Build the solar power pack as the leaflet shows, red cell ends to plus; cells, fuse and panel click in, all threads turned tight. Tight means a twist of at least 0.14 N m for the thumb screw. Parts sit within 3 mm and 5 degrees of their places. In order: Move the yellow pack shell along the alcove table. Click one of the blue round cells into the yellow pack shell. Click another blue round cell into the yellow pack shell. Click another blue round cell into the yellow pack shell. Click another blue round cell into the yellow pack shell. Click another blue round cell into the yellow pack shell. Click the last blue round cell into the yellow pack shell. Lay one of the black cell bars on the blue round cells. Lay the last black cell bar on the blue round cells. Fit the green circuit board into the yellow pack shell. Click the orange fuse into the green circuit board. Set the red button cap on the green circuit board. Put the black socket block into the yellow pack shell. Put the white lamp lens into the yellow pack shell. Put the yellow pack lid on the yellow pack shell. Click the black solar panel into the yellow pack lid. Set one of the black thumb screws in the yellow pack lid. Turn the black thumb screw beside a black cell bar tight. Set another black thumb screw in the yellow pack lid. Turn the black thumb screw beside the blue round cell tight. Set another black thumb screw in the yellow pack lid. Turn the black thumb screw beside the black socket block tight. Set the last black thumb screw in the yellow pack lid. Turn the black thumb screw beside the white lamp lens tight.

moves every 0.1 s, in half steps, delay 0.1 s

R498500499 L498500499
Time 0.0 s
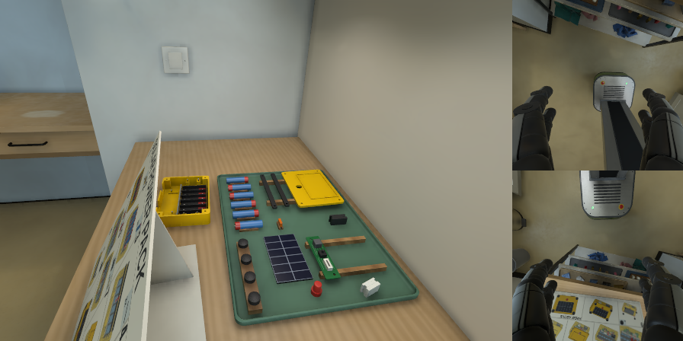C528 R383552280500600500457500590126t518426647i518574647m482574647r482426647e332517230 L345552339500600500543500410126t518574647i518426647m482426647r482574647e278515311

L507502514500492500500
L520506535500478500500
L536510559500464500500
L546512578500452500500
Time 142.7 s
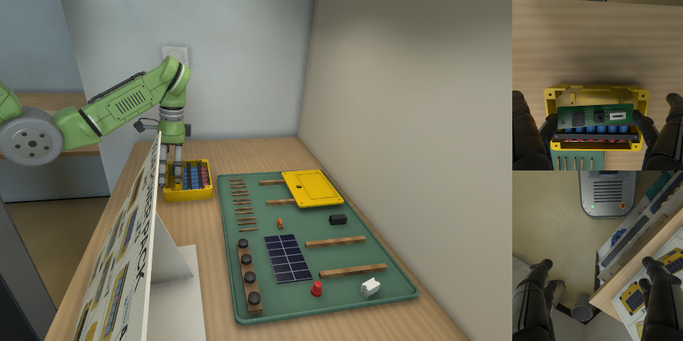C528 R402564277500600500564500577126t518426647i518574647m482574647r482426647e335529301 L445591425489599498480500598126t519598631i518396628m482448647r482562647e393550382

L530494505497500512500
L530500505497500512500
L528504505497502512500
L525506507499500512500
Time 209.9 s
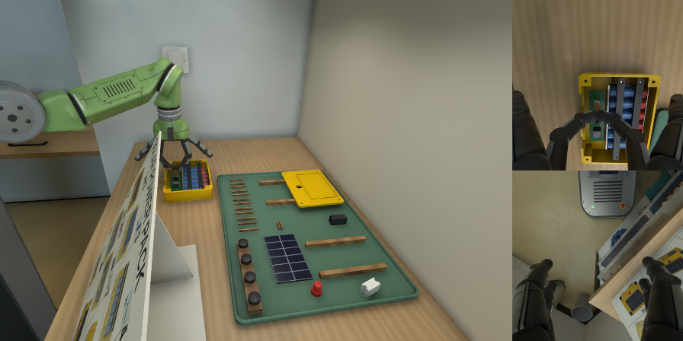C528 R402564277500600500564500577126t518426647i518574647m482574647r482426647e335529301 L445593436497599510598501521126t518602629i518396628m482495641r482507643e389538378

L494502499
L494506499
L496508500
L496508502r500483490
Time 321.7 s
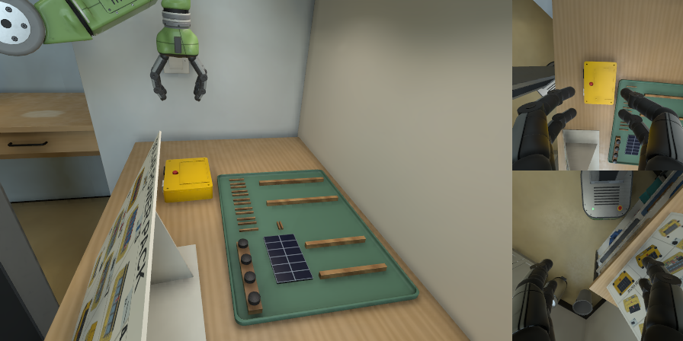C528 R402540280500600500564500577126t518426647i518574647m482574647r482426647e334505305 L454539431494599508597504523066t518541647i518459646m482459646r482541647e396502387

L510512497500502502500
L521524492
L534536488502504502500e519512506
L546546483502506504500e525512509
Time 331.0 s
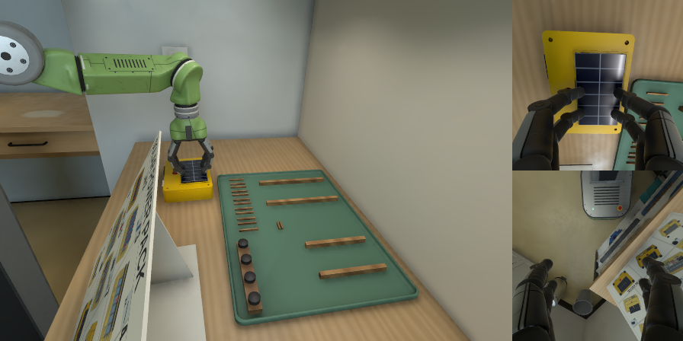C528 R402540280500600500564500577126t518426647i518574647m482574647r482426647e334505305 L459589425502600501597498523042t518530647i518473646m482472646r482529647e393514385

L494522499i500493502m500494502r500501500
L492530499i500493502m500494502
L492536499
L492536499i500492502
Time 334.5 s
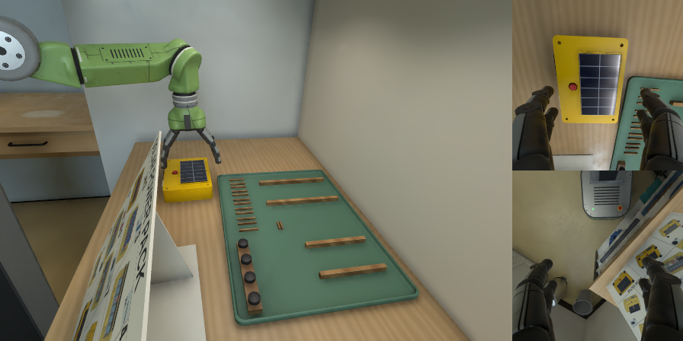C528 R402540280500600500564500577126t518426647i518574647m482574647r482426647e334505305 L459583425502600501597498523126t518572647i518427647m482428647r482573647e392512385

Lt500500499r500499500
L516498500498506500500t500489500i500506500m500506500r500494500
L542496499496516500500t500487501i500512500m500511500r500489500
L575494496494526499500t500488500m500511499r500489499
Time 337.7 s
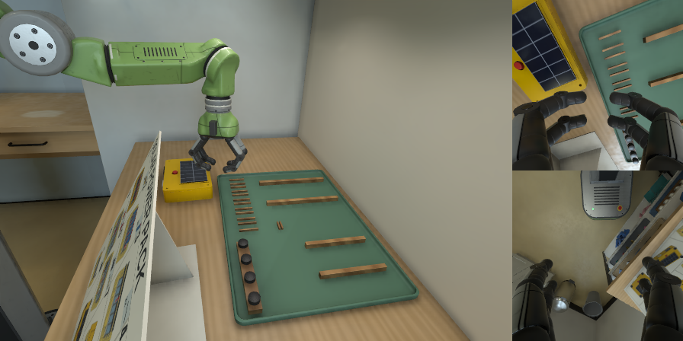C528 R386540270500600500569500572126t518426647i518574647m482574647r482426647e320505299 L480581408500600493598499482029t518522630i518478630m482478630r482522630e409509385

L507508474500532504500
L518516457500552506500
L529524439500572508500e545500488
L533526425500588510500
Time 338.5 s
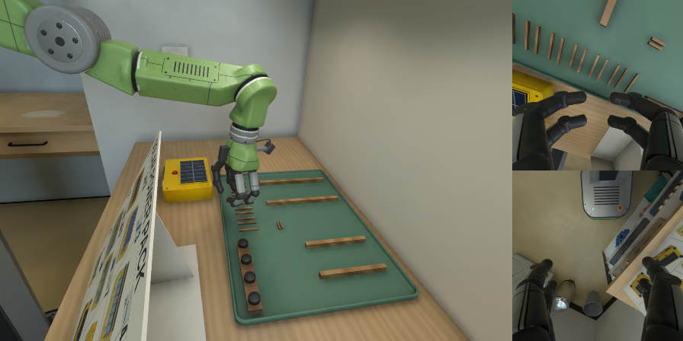C528 R386540270500600500569500572126t518426647i518574647m482574647r482426647e320506299 L490589386483598498545507411029t518522630i518478630m482478630r482522630e426506379

L507502416491588514500
L503498428491574514500
L500498448494554510500
L499496470496532506500
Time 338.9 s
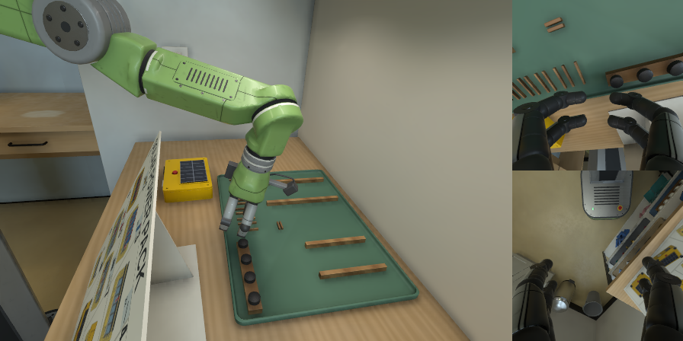C528 R386540270500600500569500572126t518426647i518574647m482574647r482426647e320506299 L492590368474596508480503402029t518522630i518478630m482478630r482522630e437500369

L497498488
L498498498498502500500
hold
hold
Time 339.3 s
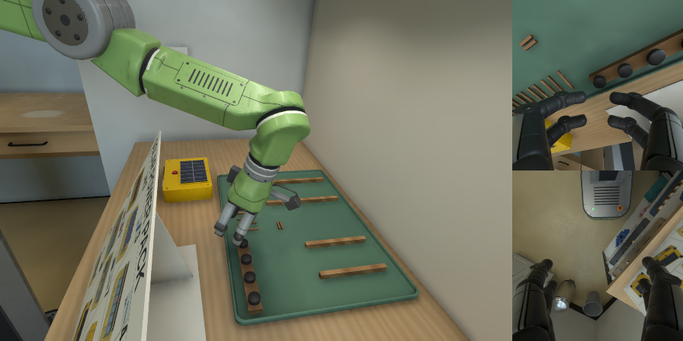C528 R386540270500600500569500572126t518426647i518574647m482574647r482426647e320506299 L492590364472595510466500406029t518522630i518478630m482478630r482522630e439499366

hold
hold
L496496498
R496500500
hold
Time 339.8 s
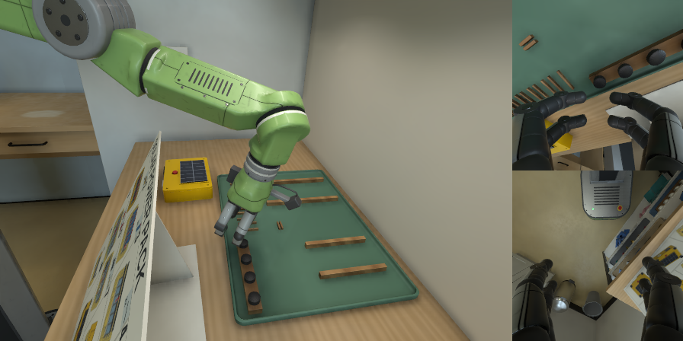C528 R386540270500600500569500572126t518426647i518574647m482574647r482426647e320506299 L492590364472596510466500406029t518522630i518478630m482478630r482522630e439499367

hold
hold
L496510500
L494522500e500516498
L494530500
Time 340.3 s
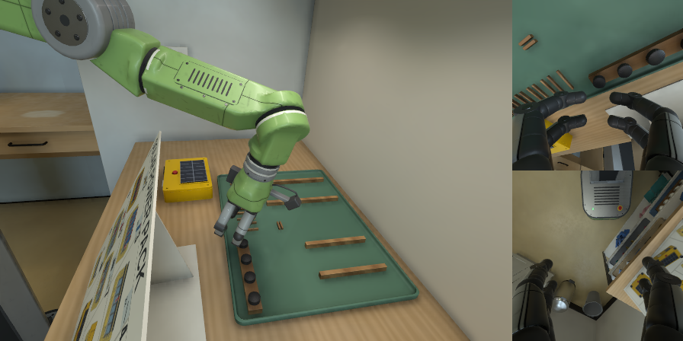C528 R385540270500600500569500572126t518426647i518574647m482574647r482426647e320506299 L492590364472596510466500406029t518522630i518478630m482478630r482522630e439499366

L496530498
L498522498
L496516500
L498508502500502498500
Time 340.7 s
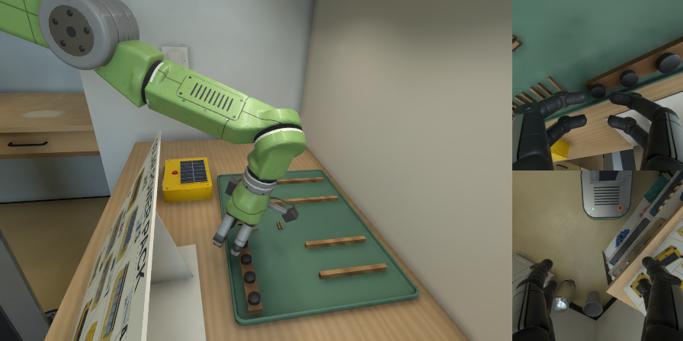C528 R386540270500600500569500572126t518426647i518574647m482574647r482426647e320506299 L492597363472595510467500406029t518522630i518478630m482478630r482522630e441502366

hold
hold
hold
Lt500497500i500502500m500502500r500498500
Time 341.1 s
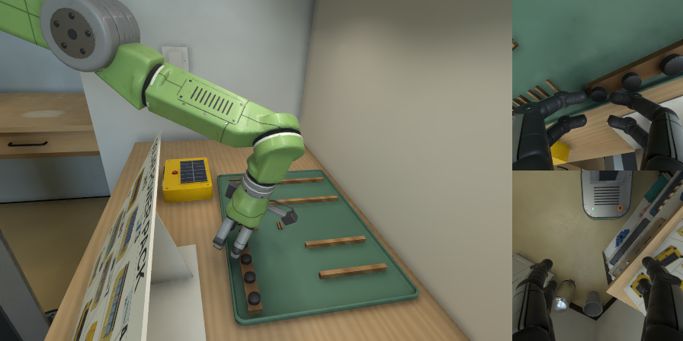C528 R385540270500600500569500572126t518426647i518574647m482574647r482426647e320506299 L492598364473596510466500406029t518522630i518478630m482478630r482522630e441503366

Lt500495500i500505500m500505500r500495500
hold
Lt500497500i500505500m500505500r500495500
Lt500498500i500505500m500505500r500495500
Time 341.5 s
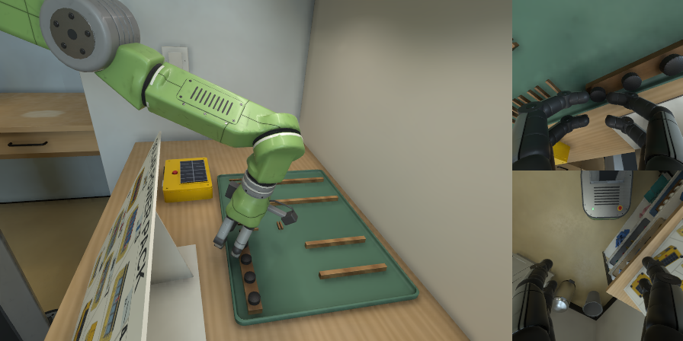C528 R386540270500600500569500572126t518426647i518574647m482574647r482426647e320506299 L492599364473596510466500406020t518518630i518482630m482482630r482518630e441503366

Lt500501500i500502500m500505500r500495500
Lt500503500i500499500m500505500r500495500
Lm500505500r500495500
Lt500501500m500505500r500495500
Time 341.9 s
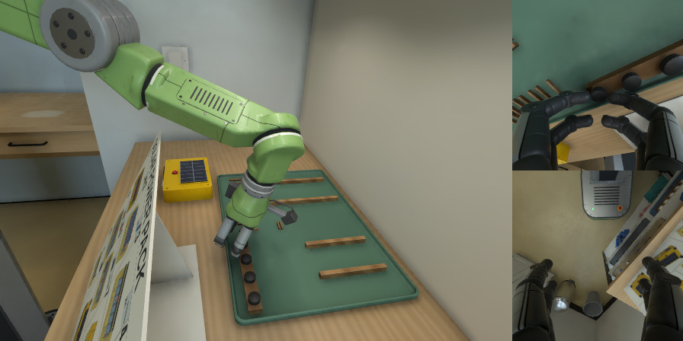C528 R385540270500600500569500572126t518426647i518574647m482574647r482426647e320506299 L492598364473596510466500406021t518520631i518483631m482487630r482513630e441503366

Lm500505500r500495500
Lm500505500r500495500
Lm500505500r500495500
Lt500496499i500503499m500502499r500498499
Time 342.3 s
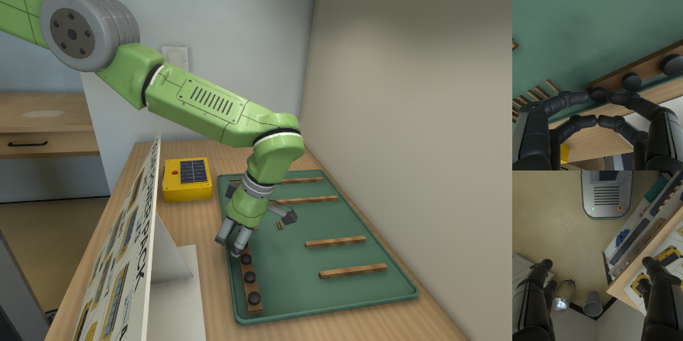C528 R386540270500600500569500572126t518426647i518574647m482574647r482426647e320506299 L492599364473596510466500406022t518520631i518482631m482493631r482507631e441503366

Lt500492498i500508497m500506496r500494496
Lt500493500i500505500m500503500r500497500
Lt500498500i500502499m500503499r500497499
Lt500496498i500507497m500507497r500493497
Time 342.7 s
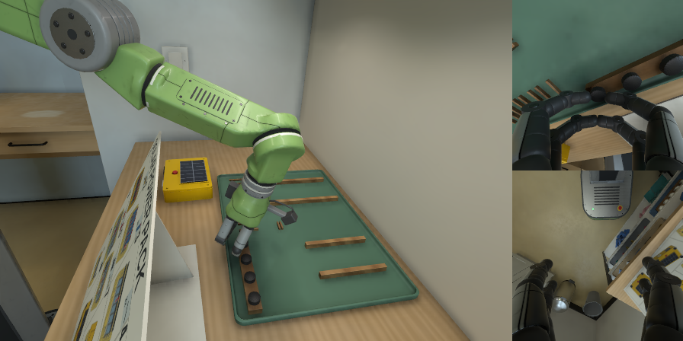C528 R385540270500600500569500572126t518426647i518574647m482574647r482426647e320506299 L492598364473596510466500406016t518516631i518483631m482494631r482506631e441503366

L496498500t500493495i500511493m500511492r500489492
Li500512493m500511492r500489492
L498492500t500491496i500513494m500512493r500488493
L498482500e492504502
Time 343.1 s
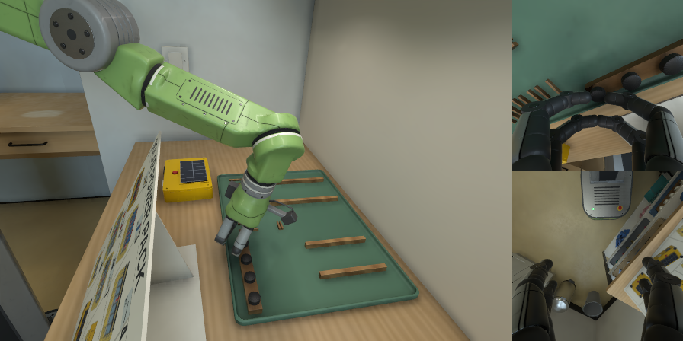C528 R386540270500600500569500572126t518426647i518574647m482574647r482426647e320506299 L492598363473596510466500406015t518516630i518484630m482494630r482506630e441503366

L496468500e484508503
L496456502500496500500e480510505
L496454510500482500500e484508511
L493462520500464500500
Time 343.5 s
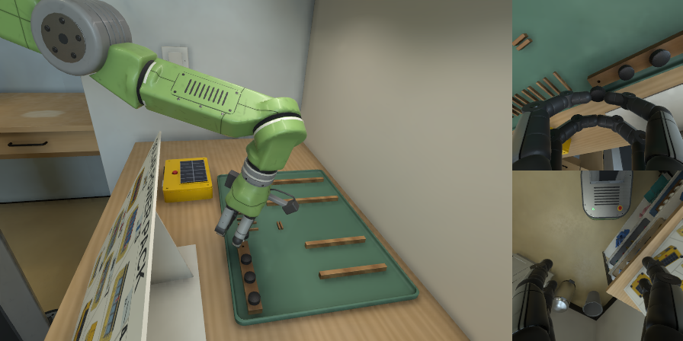C528 R385540270500600500569500572126t518426647i518574647m482574647r482426647e320506299 L492591364473596509468500405015t518515631i518484631m482494631r482505631e437504367

L493474532500442502500
L490484542500422502500
L488490548500412502500
L488494550500410500500
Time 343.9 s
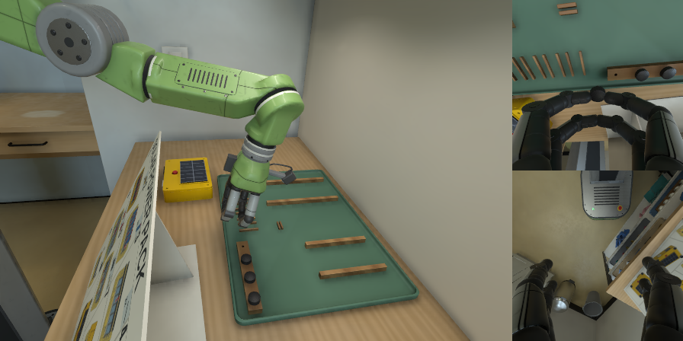C528 R386540270500600500569500572126t518426647i518574647m482574647r482426647e320506299 L490587370471596496514500401015t518515631i518484631m482494631r482505631e434506373

L486494547500410500500
L484494545500410500500
L484494545500410500500
L484494545500410500500
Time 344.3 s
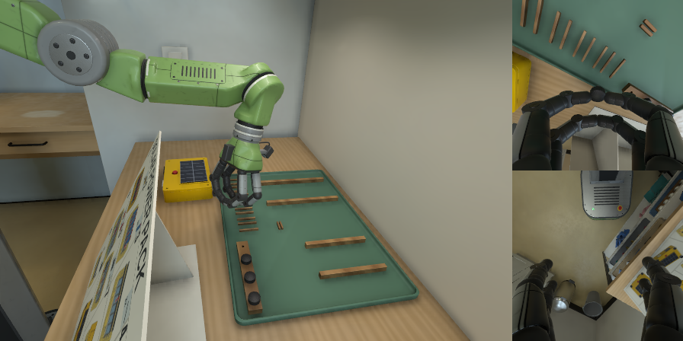C528 R386540270500600500569500572126t518426647i518574647m482574647r482426647e320506299 L489586379478596481566500425015t518515631i518484631m482494631r482505631e427511380

L484494545500410500500
L484496545500410502500
L482496545500408502500
L482496543500410500500
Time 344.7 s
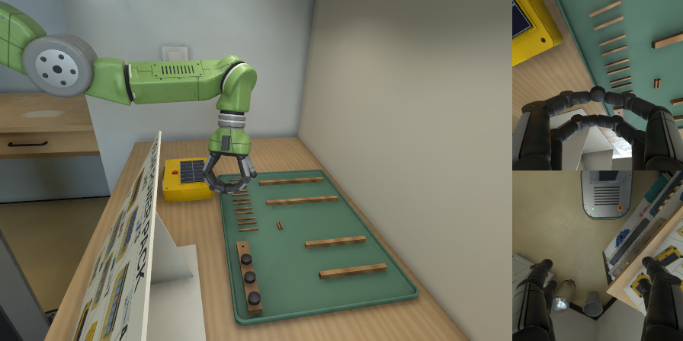C528 R385540270500600500569500572126t518426647i518574647m482574647r482426647e320506299 L486585390497596471600500491015t518515631i518484631m482494631r482505631e416518384

L480496541500410500500
L480498541500410500500
L482498541500408500500
L482498541500408500500
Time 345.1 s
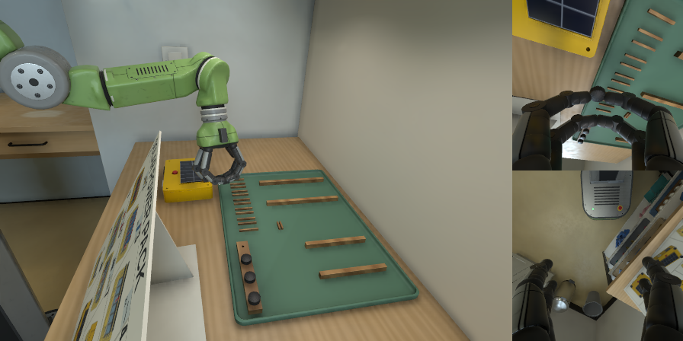C528 R385540270500600500569500572126t518426647i518574647m482574647r482426647e320506299 L483584398514596474588500547015t518515631i518484631m482494631r482505631e404523384

L480498541500408500500
L480498539500410500500
L480498539500410500500
L480500539500408500500
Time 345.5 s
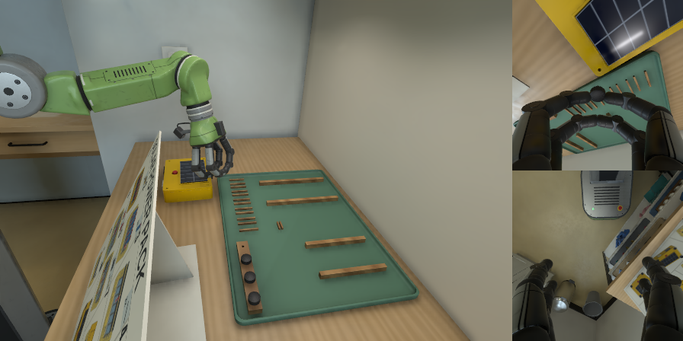C528 R385540270500600500569500572126t518426647i518574647m482574647r482426647e320506299 L480584408528595490532500595015t518515631i518484631m482494631r482505631e394527380

L480500539500408500500
L480500537500408502500
L482500537500408502500
L482498539502410500500
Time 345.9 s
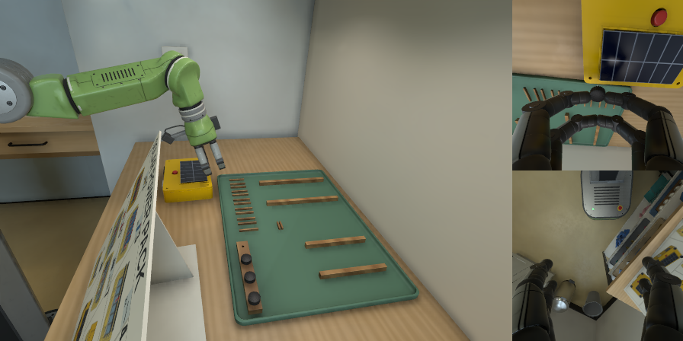C528 R385540270500600500569500572126t518426647i518574647m482574647r482426647e320506299 L476584417527596509466501594015t518515631i518484631m482494631r482505631e389528378

L482500539502408500500
L480502539500408500500
L480502539500408500500
L480500539500408500500
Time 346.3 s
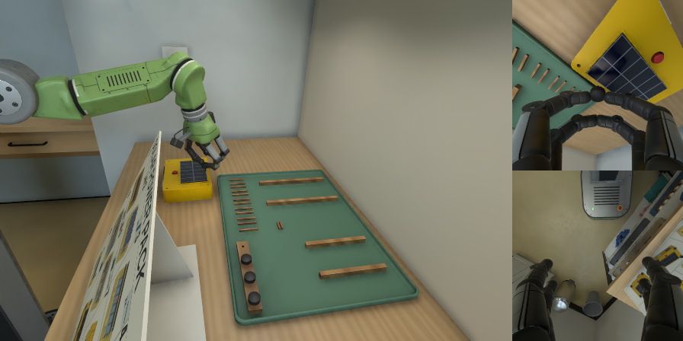C528 R385540270500600500569500572126t518426647i518574647m482574647r482426647e320506299 L472585426516596525415500553015t518515631i518484631m482494631r482505631e391529378

L480500539500410500500
L480500541500410500500
L478502541500408502500
L478502541500408502500
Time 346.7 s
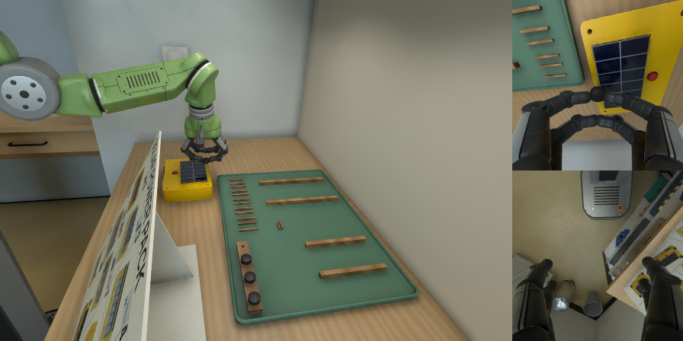C528 R385540270500600500569500572126t518426647i518574647m482574647r482426647e320506299 L467585434497596529401500489015t518515631i518484631m482494631r482505631e399528382

L478502541500410500500
L478502539500410500500
L476502541500410500500
L476502541500412500500
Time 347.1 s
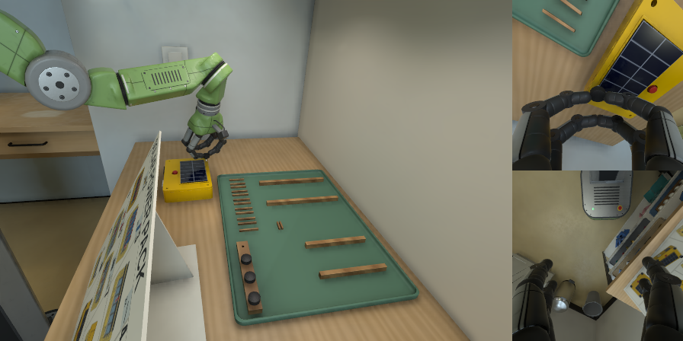C528 R386540270500600500569500572126t518426647i518574647m482574647r482426647e320506299 L463586443479596520429500429015t518515631i518484631m482494631r482505631e408525390

L479502533500426500500
L483500525500444500500
L487500515502462500500
L492498510502478500500
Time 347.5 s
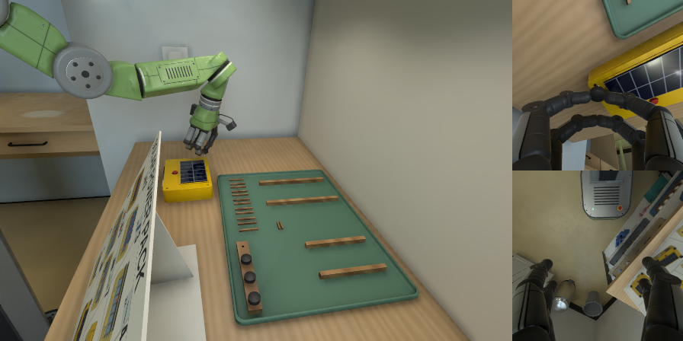C528 R385540270500600500569500572126t518426647i518574647m482574647r482426647e320506299 L459587449472596508472500404015t518515631i518484631m482494631r482505631e414522398

hold
L498498502500498500500
hold
hold
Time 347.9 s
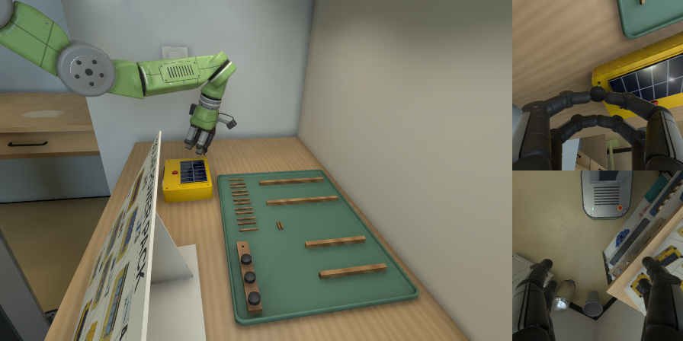C528 R385540270500600500569500572126t518426647i518574647m482574647r482426647e320506299 L458587450471596506478500402015t518515631i518484631m482494631r482505631e415521400

hold
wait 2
L496504498500512498500
L494510500498524496500
L494516500498518496500
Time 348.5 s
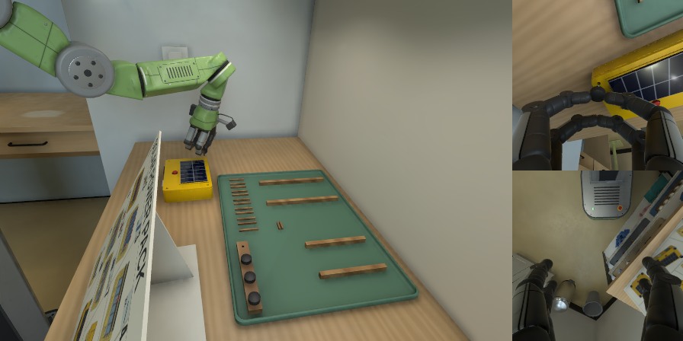C528 R385540270500600500569500572126t518426647i518574647m482574647r482426647e320506299 L458588450472596507475500403015t518515631i518484631m482494631r482505631e415522399

L496516500500506498500
L498514500
L500510500
L498506500
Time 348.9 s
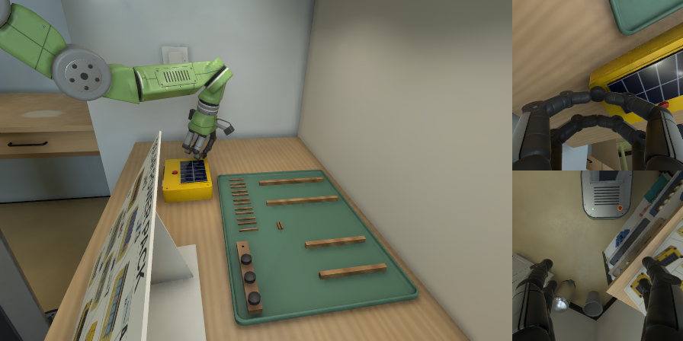C528 R385540270500600500569500572126t518426647i518574647m482574647r482426647e320506299 L458592450474596509468500405015t518515631i518484631m482494631r482505631e413523398

hold
hold
L500500506500546500500
L503500512502594502500
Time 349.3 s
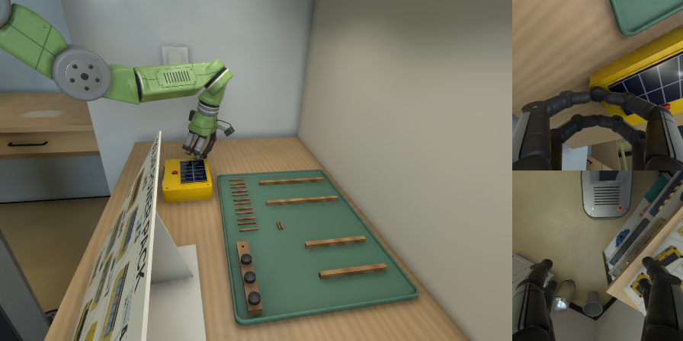C528 R385540270500600500569500572126t518426647i518574647m482574647r482426647e320506299 L458592450474596510465500406015t518515631i518484631m482494631r482505631e413523398

L507498512502614502500
L510500508502614500500
L512500506502614500500
L512500502502616500500
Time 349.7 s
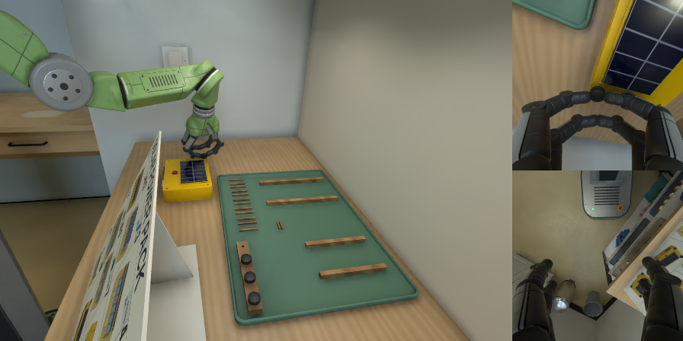C528 R386540270500600500569500572126t518426647i518574647m482574647r482426647e320506299 L461592454489596527408501461015t518515631i518484631m482494631r482505631e407527392

L512500501500616500500
L512500497500616500500
L512500493500616500500
L510500490502616500500
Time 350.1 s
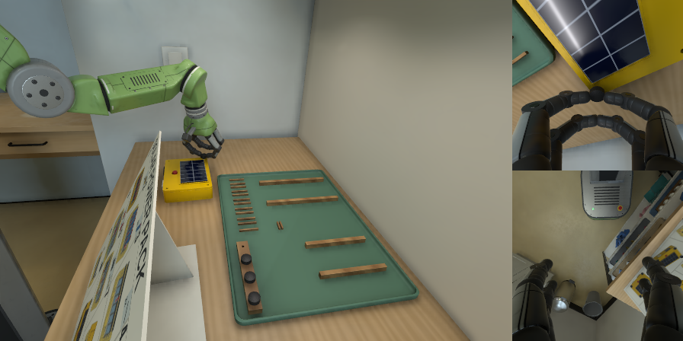C528 R386540270500600500569500572126t518426647i518574647m482574647r482426647e320506299 L465592454512596526409500542015t518514630i518483631m482494631r482505631e399529388

L507500486502616498500
L505500484500616498500
L501500484500616500500
L499500482500616500500
